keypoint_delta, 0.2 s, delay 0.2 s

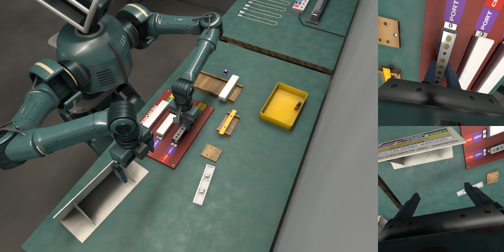R -156 688 394, 0 100 0, 56 0 83, 110. L -27 876 675, 0 100 0, -87 0 49, 24. Base. Camera 1682, -1 79 61, 100 1 0

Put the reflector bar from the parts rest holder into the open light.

L500505500505500497496500503 B500500500
